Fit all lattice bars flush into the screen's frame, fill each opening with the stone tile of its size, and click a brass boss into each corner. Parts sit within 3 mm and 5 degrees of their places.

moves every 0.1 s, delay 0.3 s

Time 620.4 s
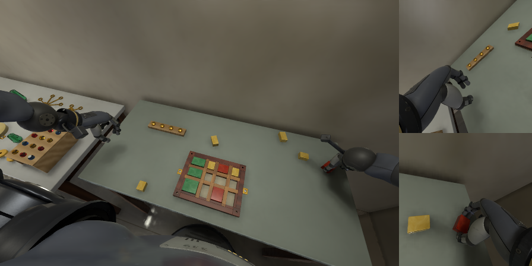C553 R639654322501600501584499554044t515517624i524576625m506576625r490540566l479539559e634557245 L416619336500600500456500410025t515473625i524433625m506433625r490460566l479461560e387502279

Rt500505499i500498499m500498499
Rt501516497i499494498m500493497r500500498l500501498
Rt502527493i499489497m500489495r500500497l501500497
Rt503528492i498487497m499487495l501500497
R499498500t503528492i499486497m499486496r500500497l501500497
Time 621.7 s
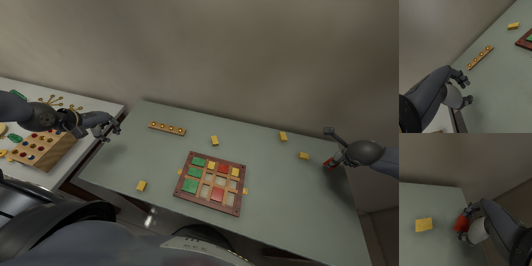C553 R634643321500600501588499548037t515520624i524572625m506572625r490540559l479539553e634554243 L416619336500600500456500410025t515473625i524433625m506433625r490460566l479461560e387502279

R439500492499512500500
R439500492499512501500
R439500492500512501500r499501499l500501499
R439500492500512500500e472511543
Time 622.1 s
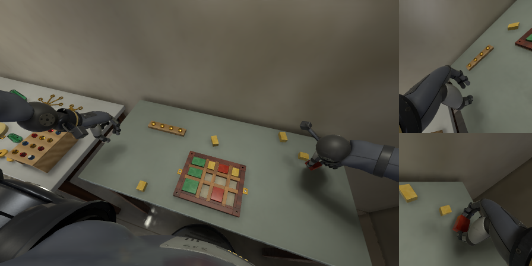C553 R607639318501600501595499531037t515520624i524572625m506572625r490541557l478541552e630555256 L416619336500600500456500410025t515473625i524433625m506433625r490460566l479461560e387502279

R440501492499512500500e467513543
R439501493499512501500e462509543
R439500493500512501500e455501544
R440500492500512500500e452503540
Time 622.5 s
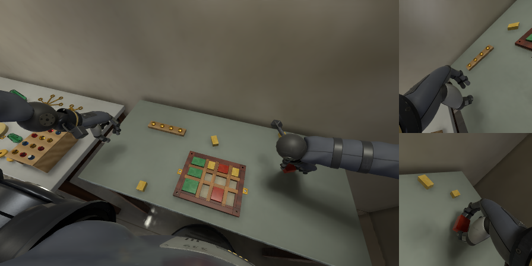C553 R581640314501600501599499513037t515520624i524572625m506572625r490542556l478542551e618560274 L416619336500600500456500410025t515473625i524433625m506433625r490460566l479461560e387502279

R441500492500512500500
R441500492500512501500
R442500493500511501500
R444501493500511500500
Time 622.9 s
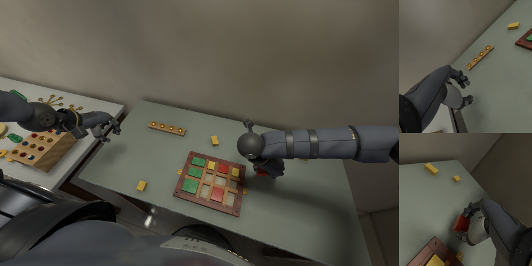C553 R554640310501600501600499495037t515520624i524572625m506572625r490542556l478542551e598563290 L416619336500600500456500410025t515473625i524433625m506433625r490460566l479461560e387502279

R449503493500510500500
R456507494500509501500
R469512496500507501500
R482515498500504500500e483519498
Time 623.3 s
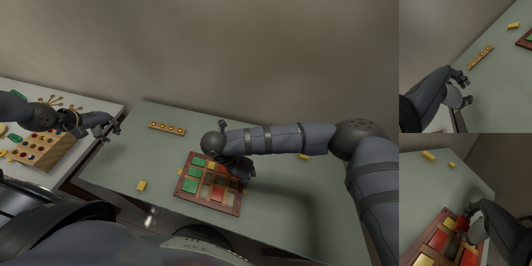C553 R530641307501600501598499478037t515520624i524572625m506572625r490542556l478542551e577571298 L416619336500600500456500410025t515473625i524433625m506433625r490460566l479461560e387502279

R493511499500502500500e494516496
Re499506498
hold
hold
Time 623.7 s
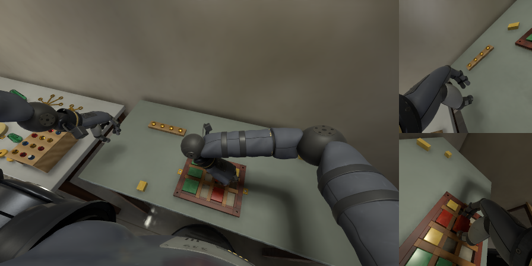C553 R521645306501600500596499471037t515520624i524572625m506572625r490542556l478542551e569577298 L416619336500600500456500410025t515473625i524433625m506433625r490460566l479461560e387502279

R501503501495501506500e508493501
R502506501490501511500e513486502
R502506501492501508500e507486503
R502504501e502491502
